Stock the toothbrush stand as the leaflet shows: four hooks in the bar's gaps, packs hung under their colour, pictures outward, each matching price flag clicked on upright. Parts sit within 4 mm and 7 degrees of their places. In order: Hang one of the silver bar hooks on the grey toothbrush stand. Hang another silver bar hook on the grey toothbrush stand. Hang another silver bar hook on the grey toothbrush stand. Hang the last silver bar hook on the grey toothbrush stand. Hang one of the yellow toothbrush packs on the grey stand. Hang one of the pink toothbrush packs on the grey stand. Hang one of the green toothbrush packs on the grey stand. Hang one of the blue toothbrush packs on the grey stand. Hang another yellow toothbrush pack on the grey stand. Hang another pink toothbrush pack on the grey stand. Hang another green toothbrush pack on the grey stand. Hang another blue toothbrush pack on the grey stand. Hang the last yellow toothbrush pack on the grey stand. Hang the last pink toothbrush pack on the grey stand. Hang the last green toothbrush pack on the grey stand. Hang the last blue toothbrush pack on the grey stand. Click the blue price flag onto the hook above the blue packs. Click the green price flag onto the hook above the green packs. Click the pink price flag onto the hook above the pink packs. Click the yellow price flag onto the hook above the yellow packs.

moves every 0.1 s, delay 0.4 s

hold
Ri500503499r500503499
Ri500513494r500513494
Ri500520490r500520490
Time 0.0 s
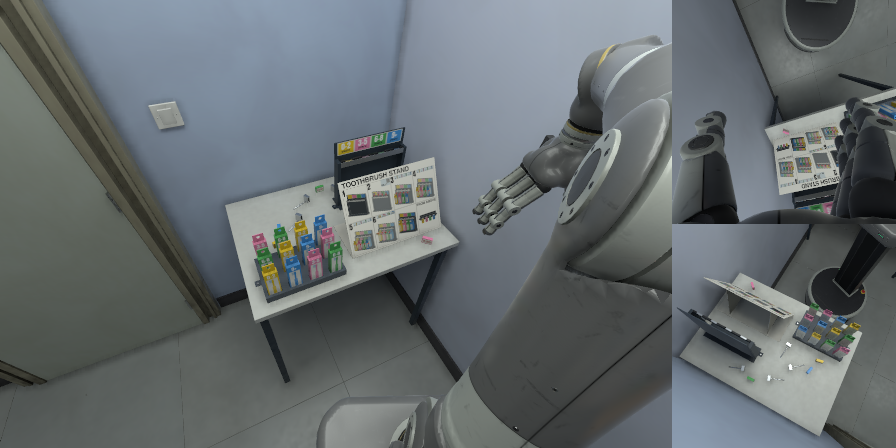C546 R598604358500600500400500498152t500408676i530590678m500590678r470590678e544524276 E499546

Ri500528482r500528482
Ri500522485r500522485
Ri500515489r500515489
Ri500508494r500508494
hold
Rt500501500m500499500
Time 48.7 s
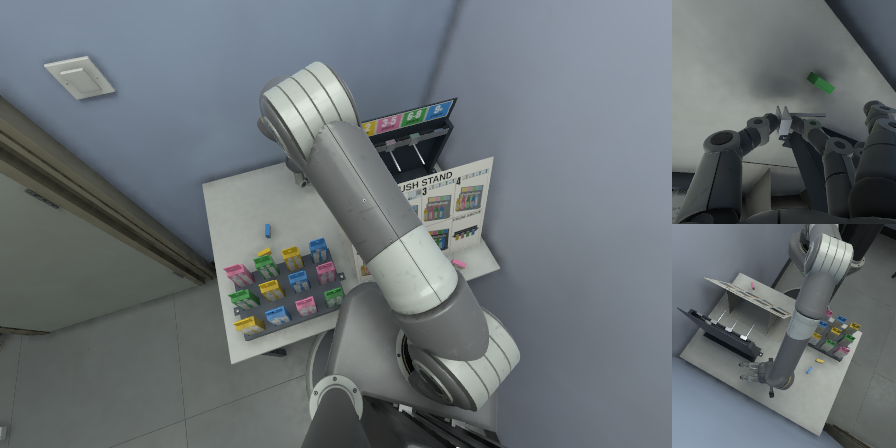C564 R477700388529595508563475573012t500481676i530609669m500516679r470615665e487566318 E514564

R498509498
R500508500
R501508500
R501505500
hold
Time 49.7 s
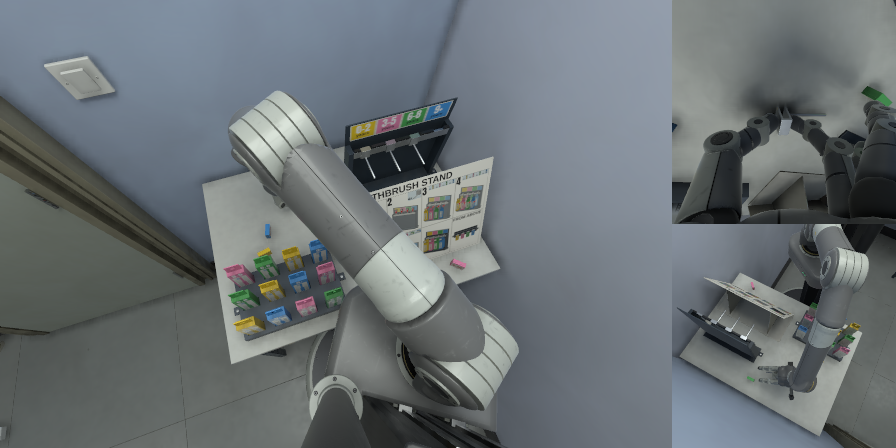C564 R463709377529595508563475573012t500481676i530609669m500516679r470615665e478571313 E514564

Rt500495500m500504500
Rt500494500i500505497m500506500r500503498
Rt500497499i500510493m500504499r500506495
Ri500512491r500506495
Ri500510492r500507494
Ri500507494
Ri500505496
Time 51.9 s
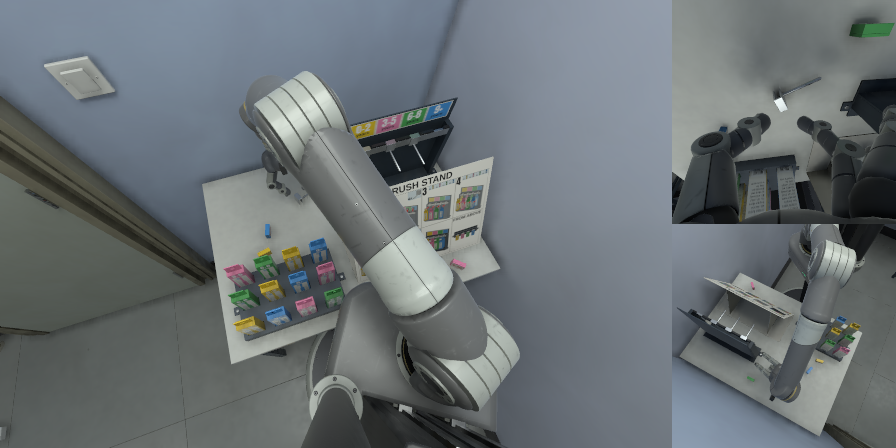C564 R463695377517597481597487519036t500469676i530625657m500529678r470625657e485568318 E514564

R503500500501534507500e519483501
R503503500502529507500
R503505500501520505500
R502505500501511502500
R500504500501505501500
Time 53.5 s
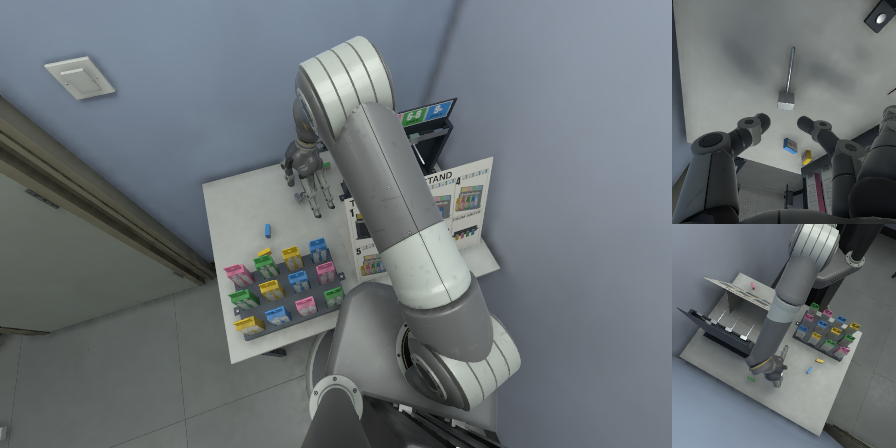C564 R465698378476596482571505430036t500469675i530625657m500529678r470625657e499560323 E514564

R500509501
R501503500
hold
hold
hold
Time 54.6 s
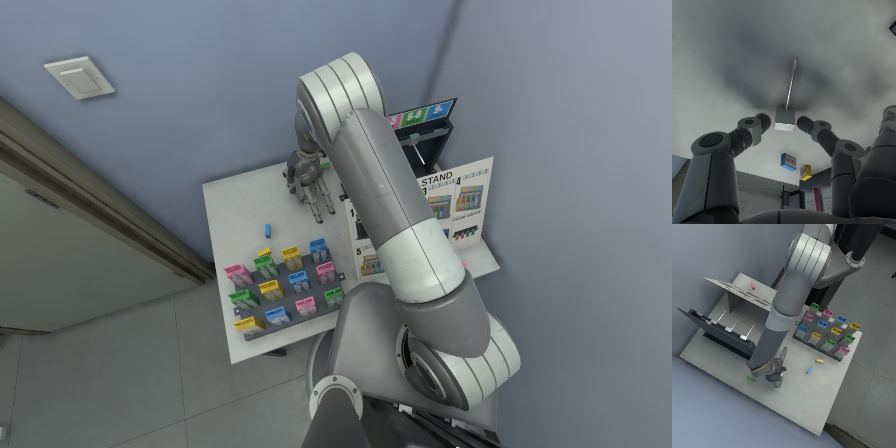C564 R465708378476595481572504431034t500470675i530625657m500527678r470625657e498568327 E514564

Rt500501500m500497499
Rt500502499i500494505m500494498r500495505
Ri500493506r500493506
Rt500504499i500493506m500493498r500493506
Ri500492506r500494505
Ri500492505r500494504
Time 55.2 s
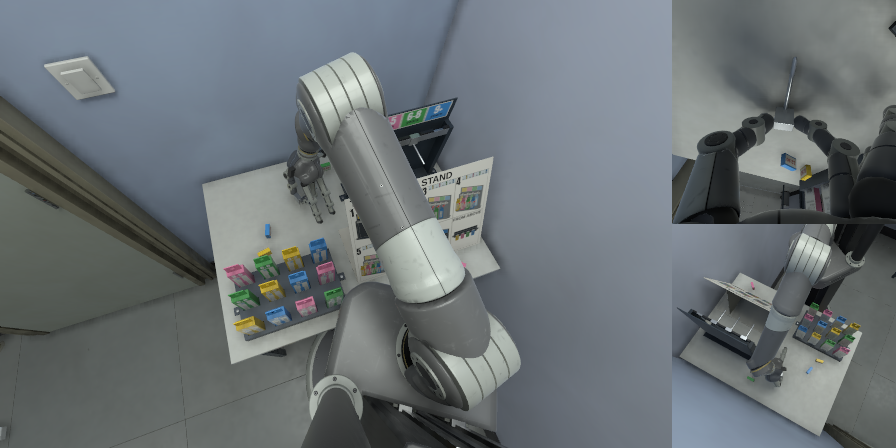C564 R465708378476595481572504431025t500474676i530625657m500523679r470625657e498568327 E514564

hold
R500499500i500495504r500497502
R500491500i500497502r500495503
R501481499500499500500
R505469495500494500500
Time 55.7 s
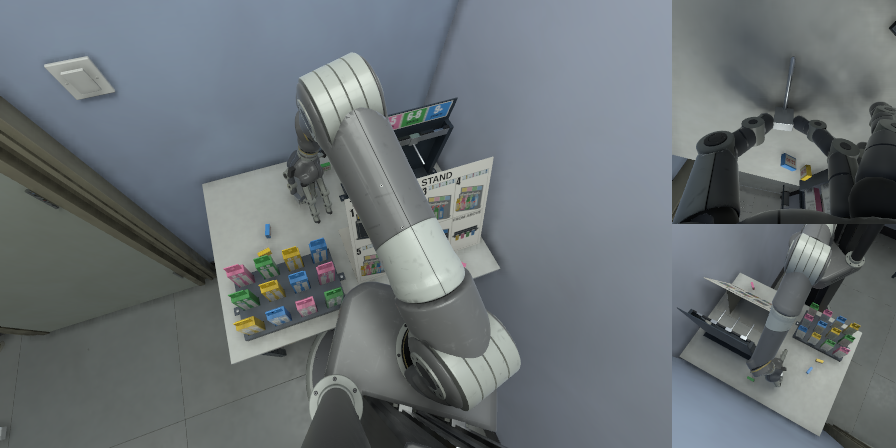C564 R465708378476595481572504431024t500474676i530612666m500522678r470614665e498568327 E514564

R510460491500488500500
R517453485500480500500
R523448480500473499500
R526446477500470499500
R527447476500468499500
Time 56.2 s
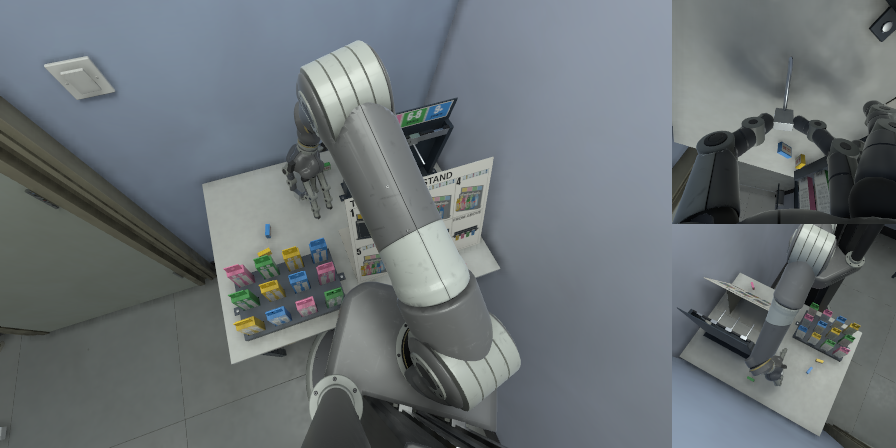C564 R466698376478595480576505436024t500474676i530608669m500522678r470609669e499562324 E514564

R529448478500465498500
R531450481499464498500
R533456485499463498500
R536461489499463499500
R539467493498463499500
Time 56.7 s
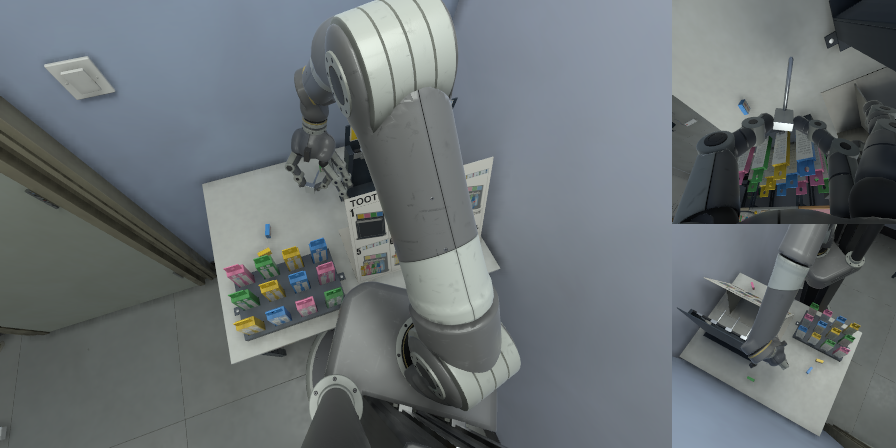C564 R480669365491596474598505483024t500474676i530608669m500522678r470609669e508542311 E514564

R539471496498463499500
R538473497499463499500
R537474498499463499500
R537476499500463499500
R536478501501463499500
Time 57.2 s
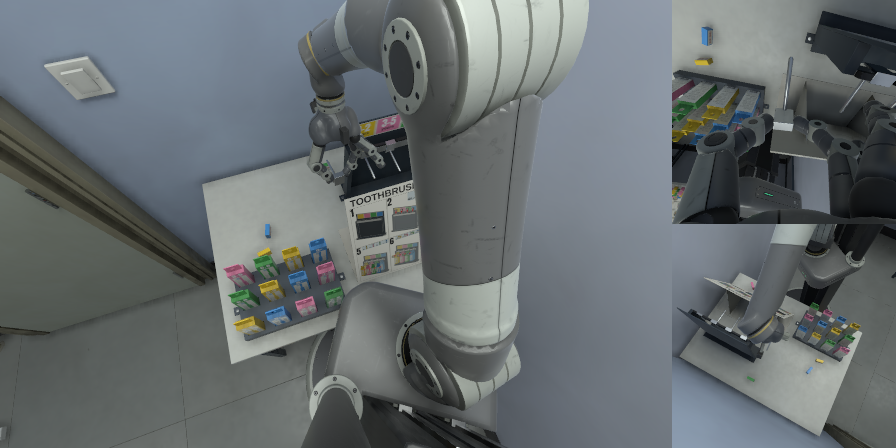C564 R500648358510596475586504551024t500474676i530608669m500522678r470609669e519529298 E514564

R535481504501463499500
R533485507500464499500
R530489510500464499500
R528493513499464500500
R527496516499464500500
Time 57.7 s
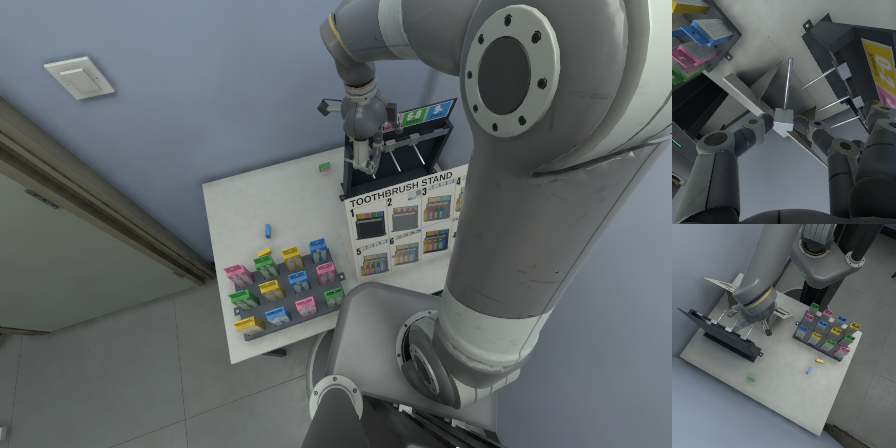C564 R520635359523597490532502595024t500474676i530608669m500522678r470609669e529521284 E514564

R527499518499464499500
R527500518500464499500
R526502518500464499500
R525502518500465500500
R525503519500466500500
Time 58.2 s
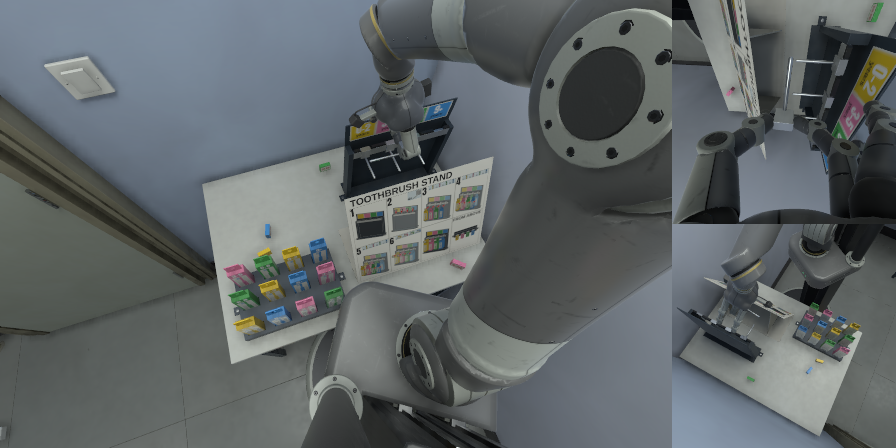C564 R536630366525597506463503593024t500474676i530608669m500522678r470609669e536518276 E514564

R524503518501468500500
R522503517501470500500
R522503517500471501500
R522505518500472501500
R522506520501472501500
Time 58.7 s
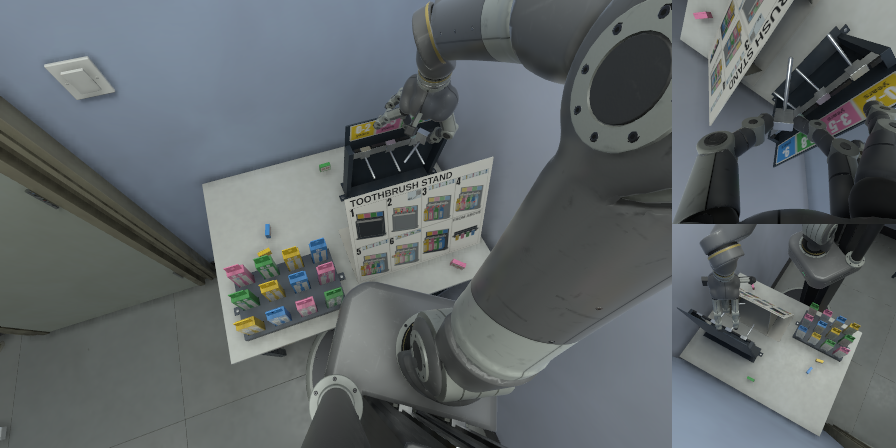C564 R550632377516597520413504549024t500474676i530608669m500522678r470609669e540518276 E514564

R522510523501471500500
R524514528500471500500
R522518529500475499500
R517521527500482499500
R510519520500489499500
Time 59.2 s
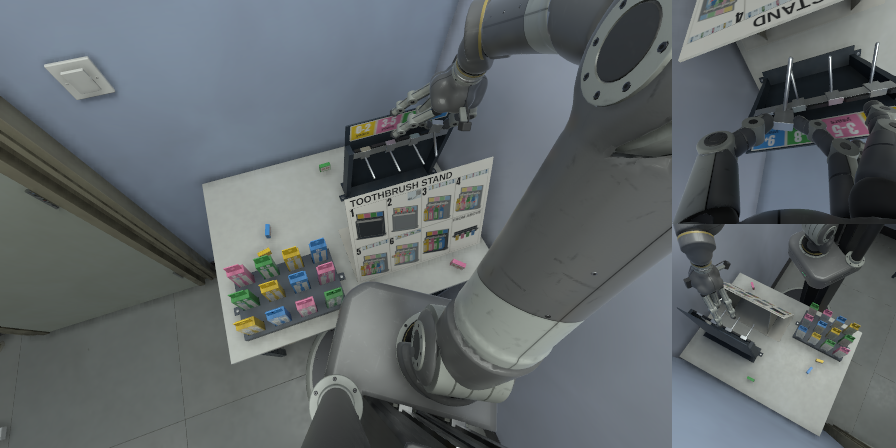C564 R562635387502597525400503496024t500474676i530608669m500522678r470609669e546520283 E514564

R505513512
R501506505501499500500
R500502500
hold
R500500500
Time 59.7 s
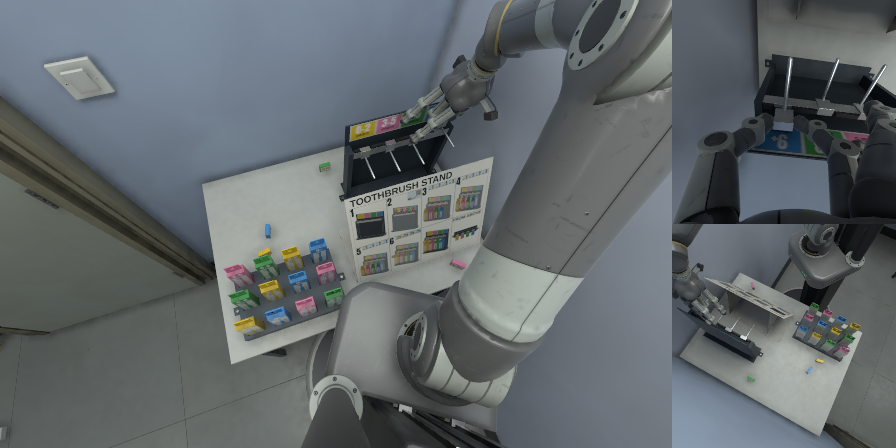C564 R571645401494597523408503461024t500474676i530608669m500522678r470609669e556529300 E514564

hold
hold
hold
R500502500498502500500
R500504501496503500500
R499506501496502501500
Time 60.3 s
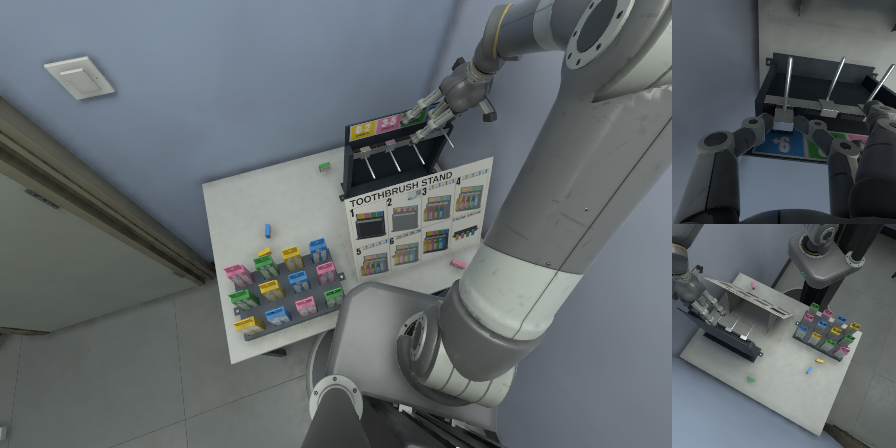C564 R571646402494597524408504461024t500474676i530608669m500522678r470609669e557530301 E514564

R500507500e497503506
R501507499e497502504
R499507500
hold
R500501500
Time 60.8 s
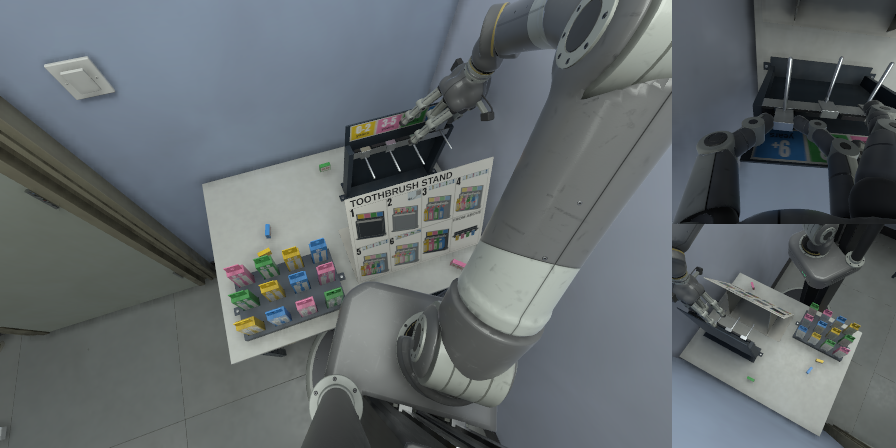C564 R571648402494598519407501464024t500474676i530608669m500522678r470609669e556531304 E514564

hold
hold
Rm500496499
Rt500501500m500499500
Rt500499500m500501500
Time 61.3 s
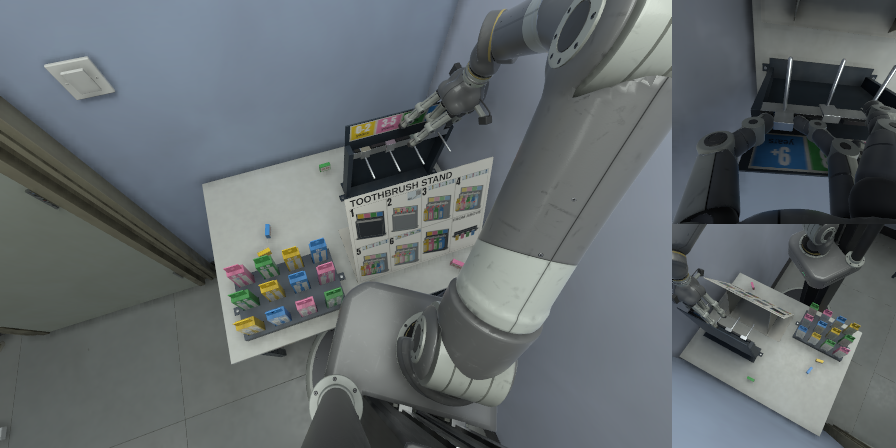C564 R571650402493598519407501464024t500474676i530608669m500522678r470609669e556532306 E514564

Rt500497500m500502500
Rt500496500m500503500
Rt500495500m500504500
Rt500497500i500508495m500505500r500506496
Ri500511492r500508495
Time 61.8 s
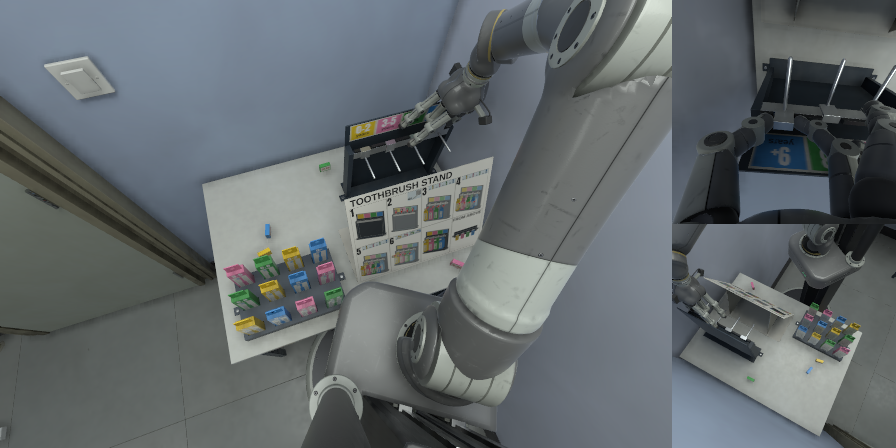C564 R571650402494598519407501464026t500474676i530608669m500523679r470609669e556532306 E514564

Ri500512491r500509493
Ri500509493r500512490
Ri500507495r500509493
hold
hold
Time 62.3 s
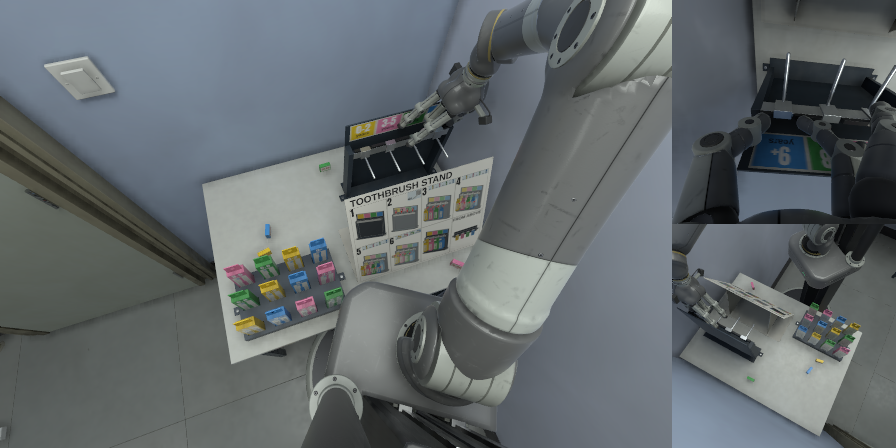C564 R571650402494598520407501464036t500469676i530616664m500528679r470615665e556532306 E514564

R501491498t500495500m500504500
R502482496
R502475494
R501469494m500502499
R500458496
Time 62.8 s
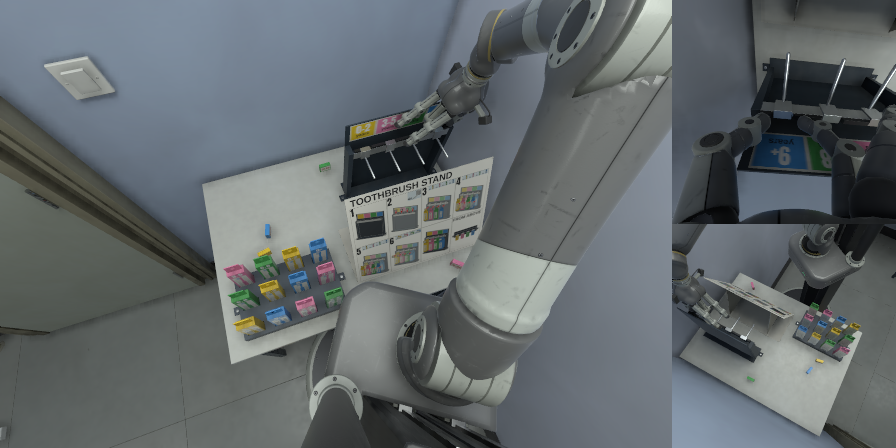C564 R571650401494598519407501464036t500469676i530625657m500529679r470625657e556532305 E514564

R499447498
R500441500
R500442502
R500452502
R500464502
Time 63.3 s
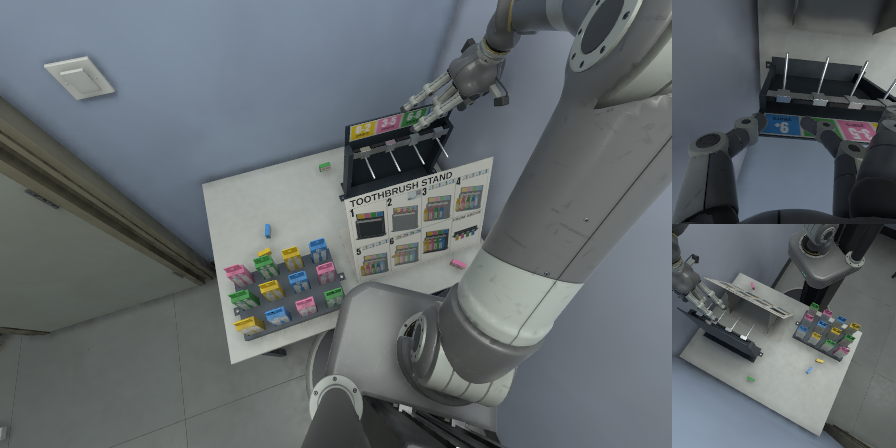C564 R572631399494598520407501464045t500465676i530624657m500533678r470625657e554527297 E514564

R500479502
R500490501
R500496501
hold
hold
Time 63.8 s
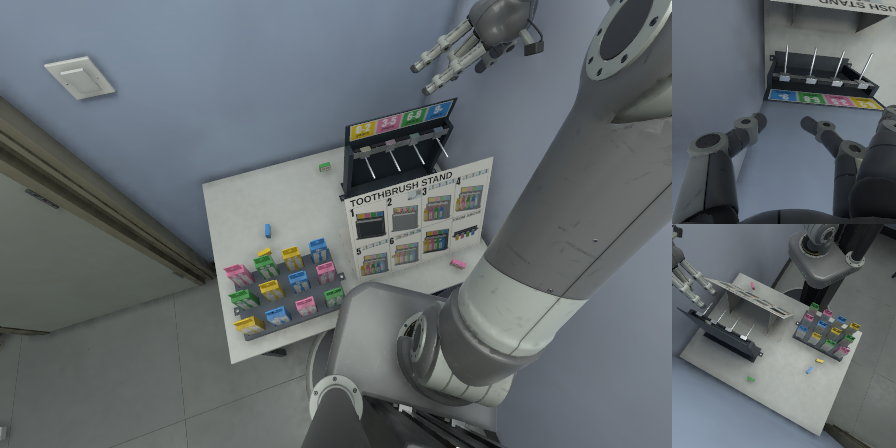C564 R572605400494598520407501464046t500464676i530624657m500533678r470625657e552524291 E514564

hold
B499500503
B495500511
B491500524
R498499499 B486500536
B481499547
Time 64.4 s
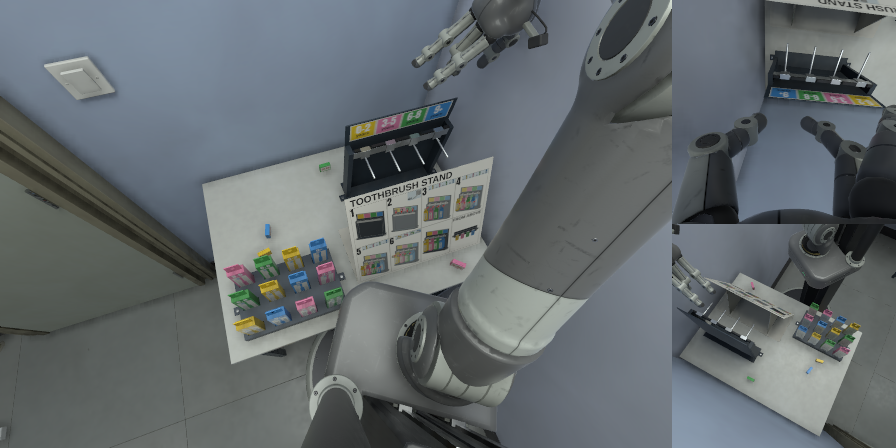C564 R572604400494598519407501464046t500464676i530624657m500533678r470625657e552524291 E514564

R499500499 B477499557
R498499499 B475499564
B473498570
B471498574
R499500499 B470498574
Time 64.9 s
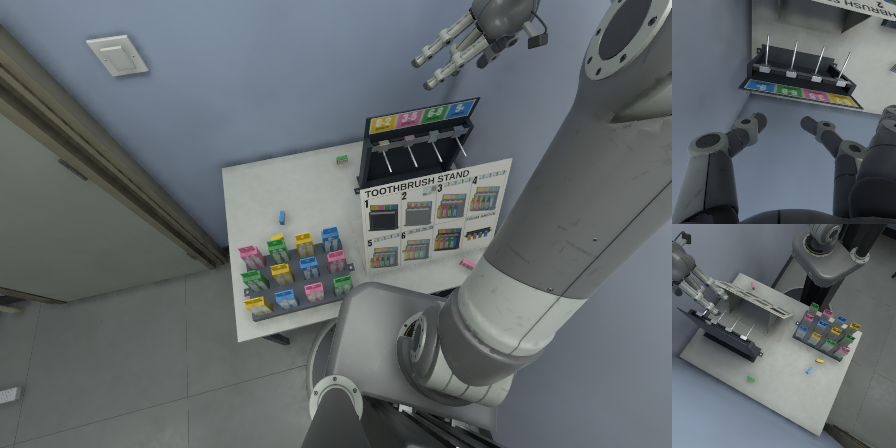C564 R572604400493598519407501464046t500464676i530624657m500533678r470625657e552524291 E514564

B470498574
B471498572
B473498566
B476498560
B480499552
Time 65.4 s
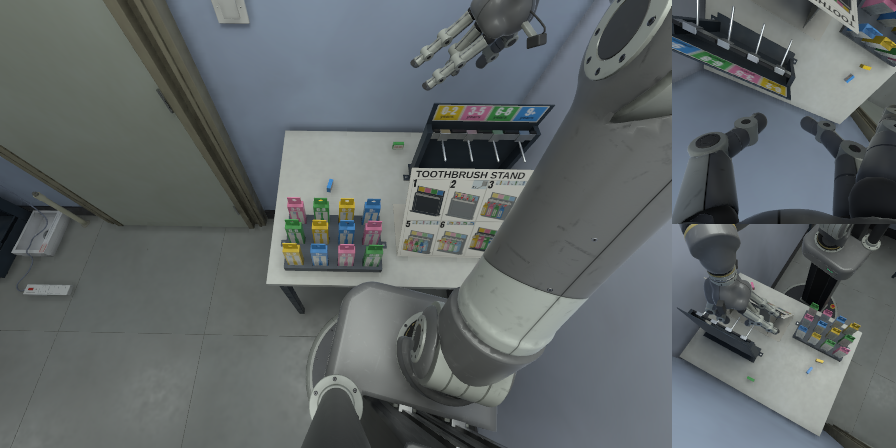C564 R571604400494598519407501464046t500464676i530624657m500533678r470625657e553524291 E514564

R502500500 B483499541
B487499530
B492499519
hold
R502501501500500500500
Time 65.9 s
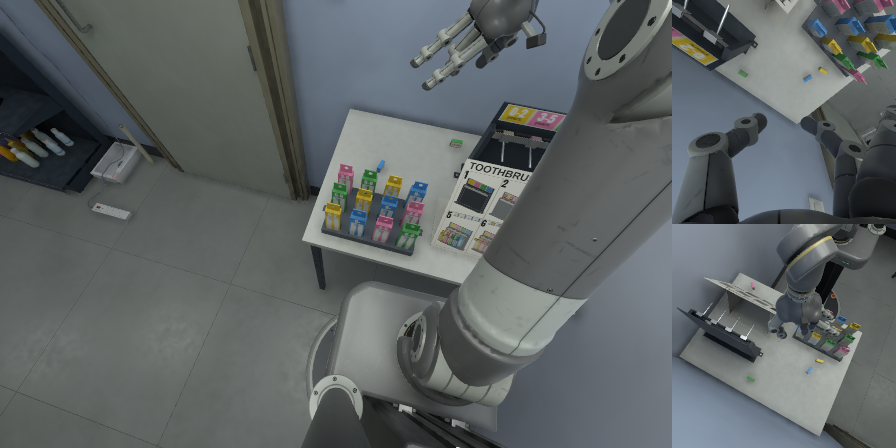C564 R571604400494598520407501464046t500464676i530624657m500533678r470625657e552524292 E514564

hold
hold
hold
hold
hold
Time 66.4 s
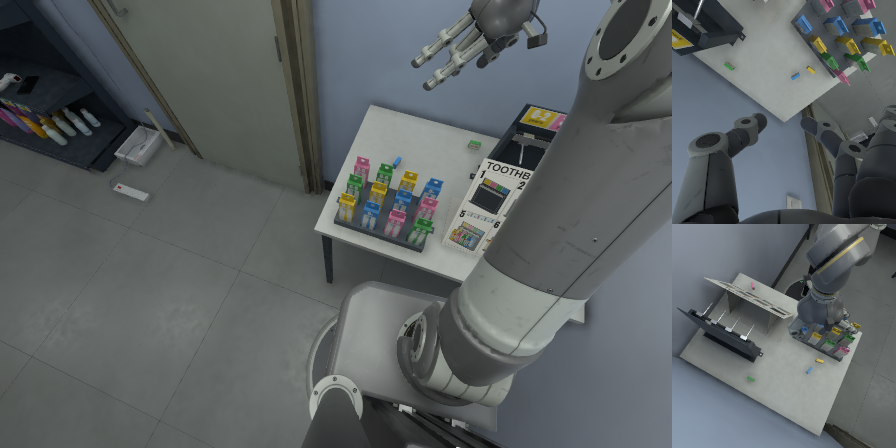C564 R572604400494598520407501464046t500464676i530624657m500533678r470625657e552524291 E514564

hold
B500500500
R500505500e500505500
R500513500e500514500
R500521500e500520500
R500525500e500521500
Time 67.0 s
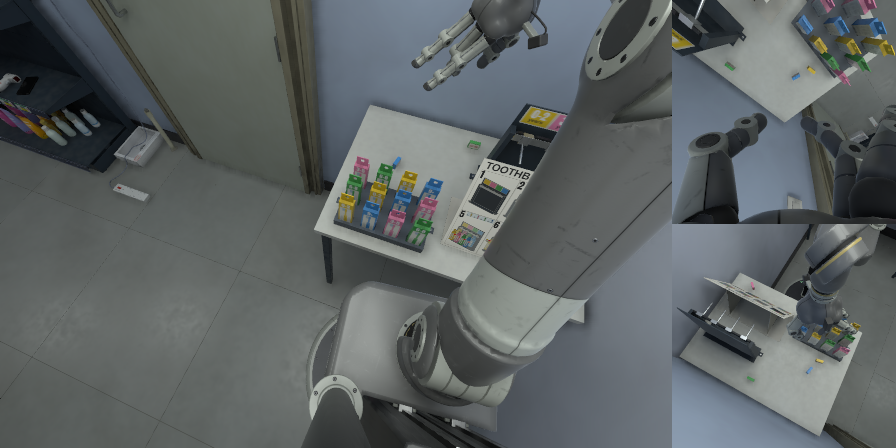C564 R572604400494598520407501464046t500464676i530624657m500533678r470625657e552524291 E514564

R500525500e500521500
R500522500e500521500
R500521500e500521500
R500520500e500521500
R500515500e500520499
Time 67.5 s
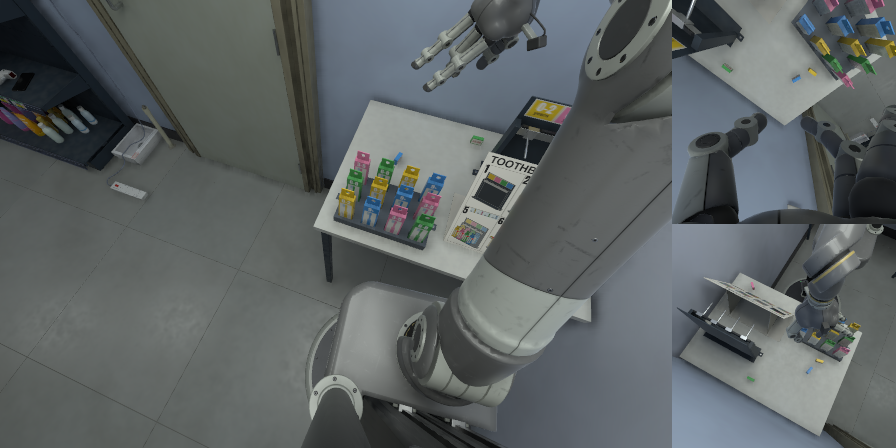C564 R572605400494598520407501464046t500464676i530624657m500533678r470625657e552524291 E514564

R500507500e500513499
hold
hold
hold
hold
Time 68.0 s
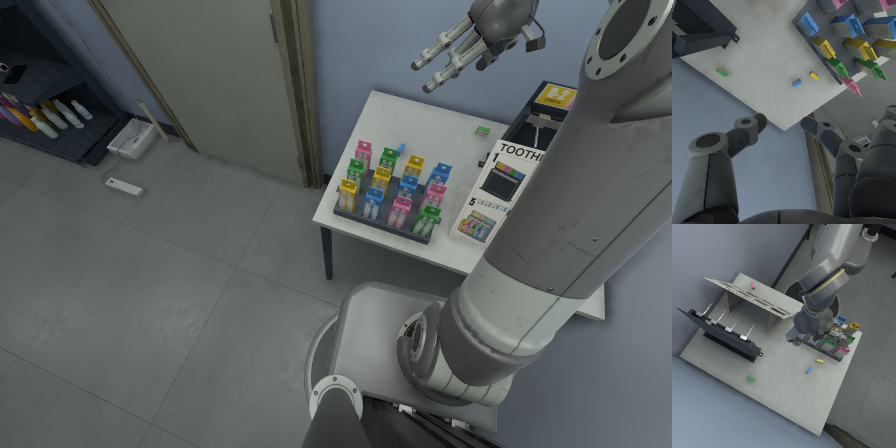C564 R572605400494598520407501464046t500464676i530624657m500533678r470625657e552524291 E514564

E499499
E486494
E458483
E425469
E399458
E389454
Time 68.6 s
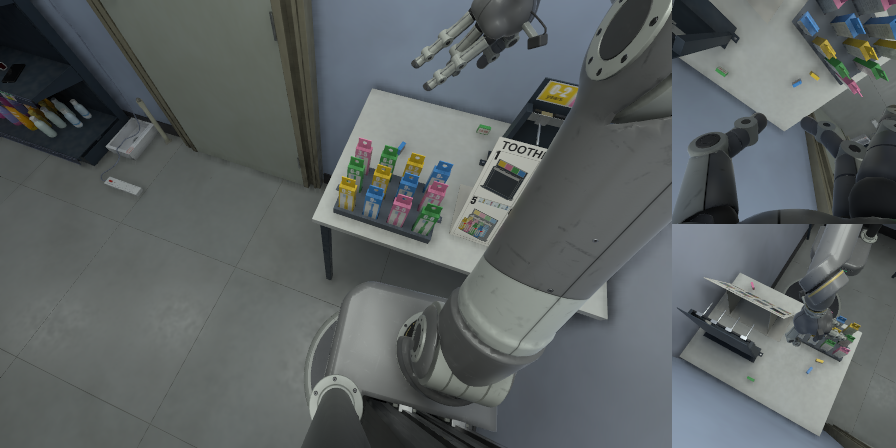C564 R572604400494598520407501464046t500464676i530624657m500533678r470625657e552524291 E514564

E399458
E427470
hold
hold
hold
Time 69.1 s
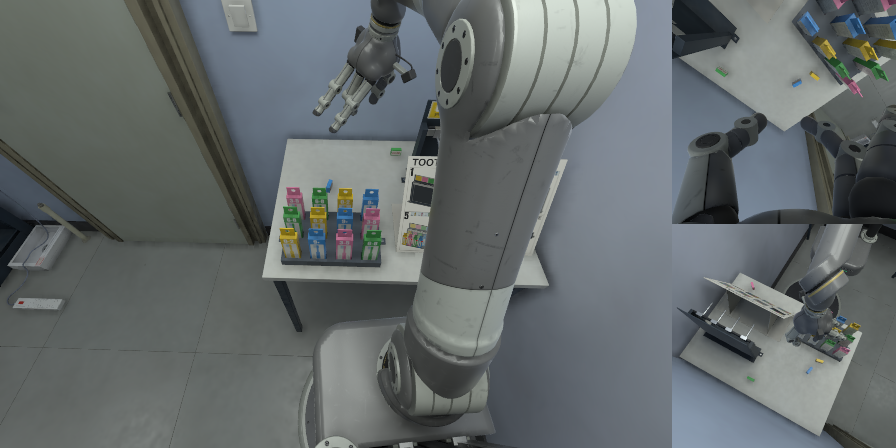C555 R502607413487598516428501431046t500464676i530624657m500533678r470625657e526527305 E491555

hold
hold
hold
hold
R500506494500504500500
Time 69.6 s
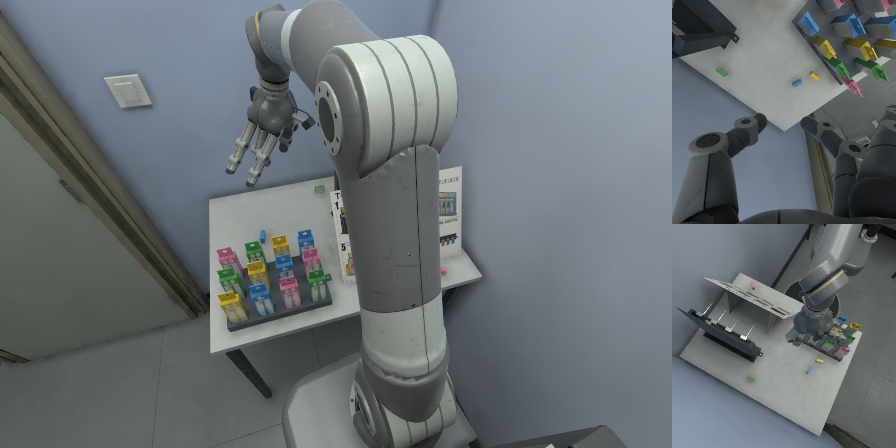C549 R456609407483598512447501415046t500464676i530624657m500533678r470625657e506529308 E477549

R500512487499509500500
R499520478498514499500
R498528471497519499500
R498536464497524499500
R499540460496527499500
R498541460496526499500
R498541464496523500500
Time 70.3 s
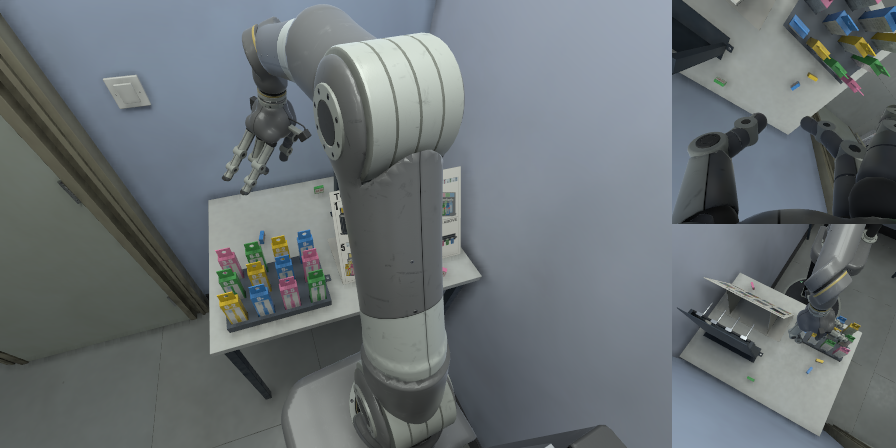C549 R456615401485598512437500423046t500464676i530624657m500533678r470625657e506528304 E477549

R499535473497518500500
R500527483497512500500
R500518491498506501500
R500510496499502501500
hold
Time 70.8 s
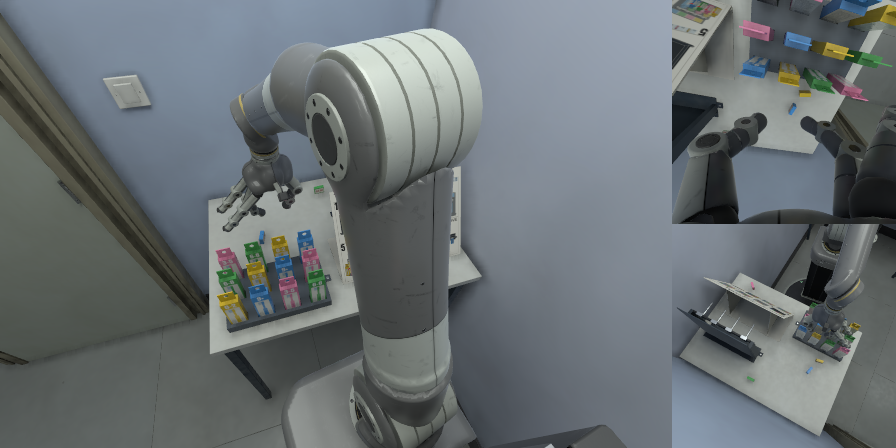C549 R455637381492599511408497460046t500464676i530624657m500533678r470625657e506525296 E477549

R500501500500500500500
hold
hold
hold
R501508500
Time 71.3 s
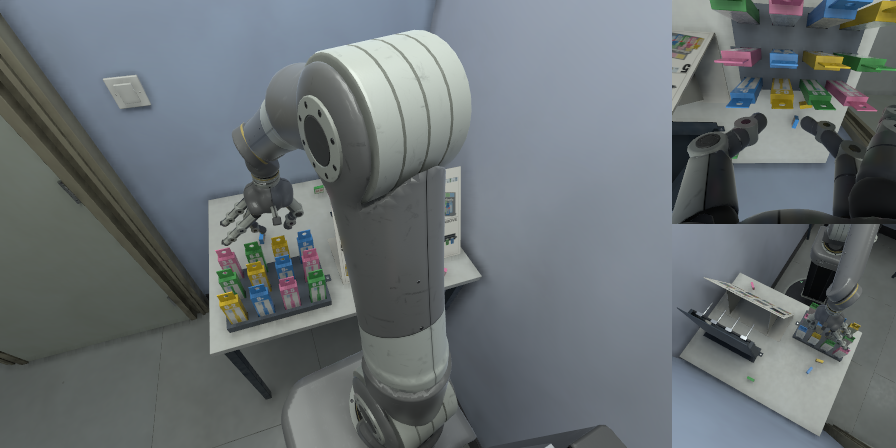C549 R455646375493599509404496472046t500464676i530624657m500533678r470625657e504526297 E477549

R501518501
R501521501499500499500
R500519500
R500516500
R500513499
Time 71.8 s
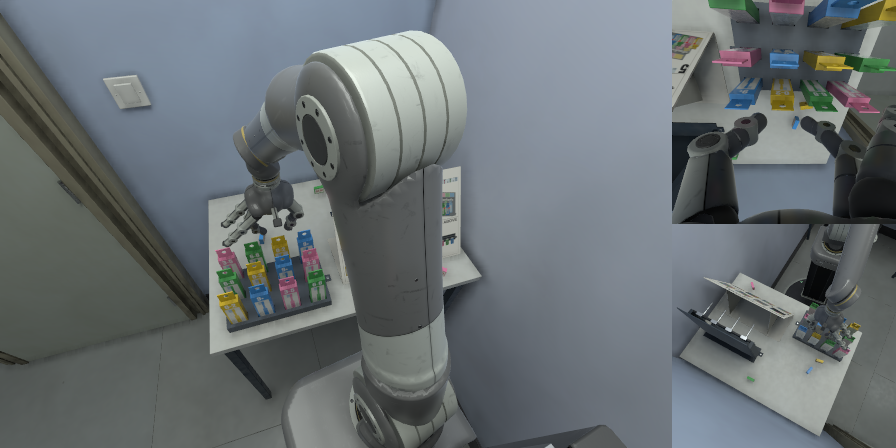C549 R455648376493599509404496472046t500464676i530624657m500533678r470625657e504526298 E477549

R500508500
hold
hold
R501500500
hold
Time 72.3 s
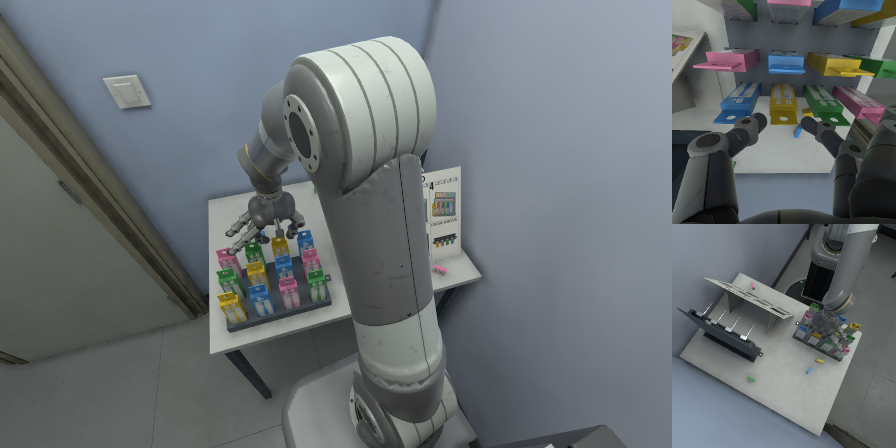C549 R455657376494599508404496472046t500464676i530624657m500533678r470625657e500528303 E477549

R500500500
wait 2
Rt500506499m500496500
hold
Rm500496500
Rt500505500m500496500
Rt500500501m500499500
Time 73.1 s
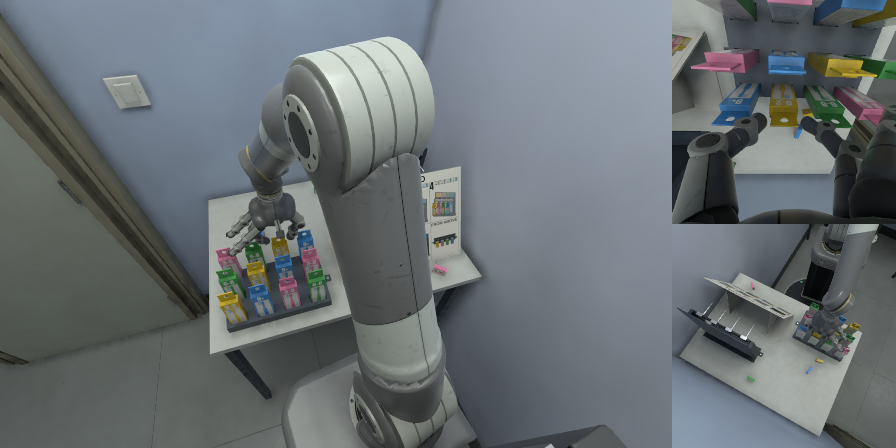C549 R455658376494599508404496472046t500464676i530624657m500533678r470625657e500528303 E477549

Rt500502500i500498501m500495499r500498501
Rt500502499i500495504r500495504
Rt500504499i500493506m500495499r500494505
Ri500492506r500497503
Ri500492506r500499500
Rm500495499
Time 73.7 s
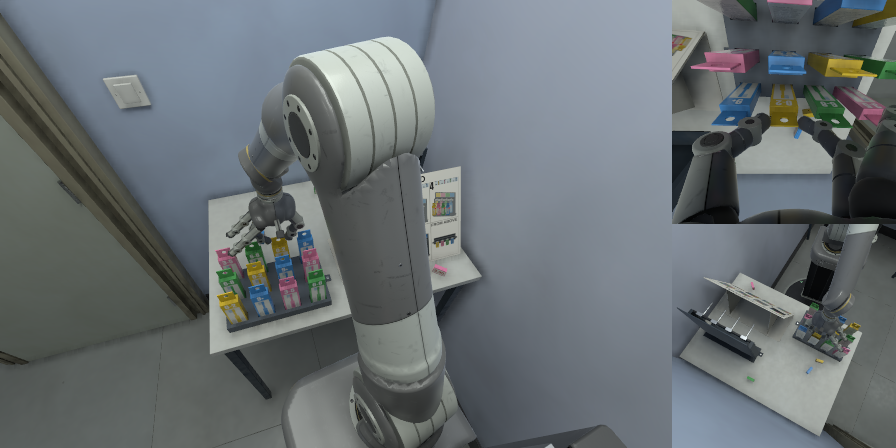C549 R455658376494599508404496472036t500470676i530624658m500529678r470624658e500528303 E477549

R500495500i500494504r500499500
R500486500r500494504
R500477500
R500472500
R500472505501500502500
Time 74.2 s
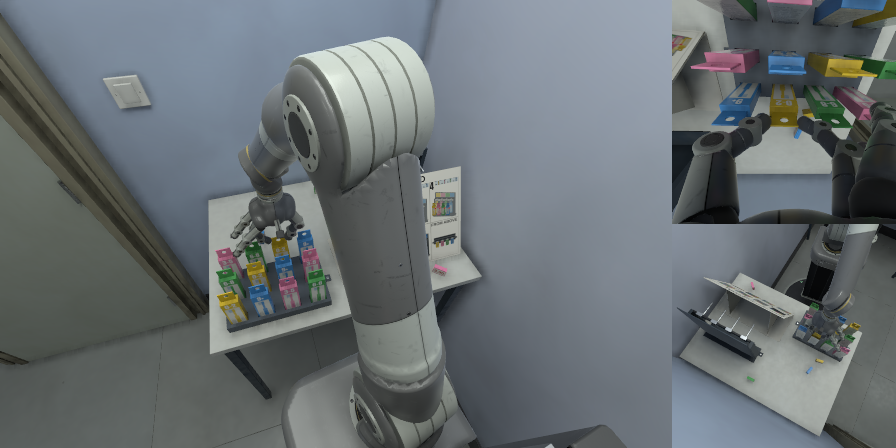C549 R455658376494599508404496472035t500471676i530613666m500528678r470615665e500528303 E477549

R500476515503500504500
R505482526503499504500
R514487536501499501500
R527491542499499498500
R540494545497500497500
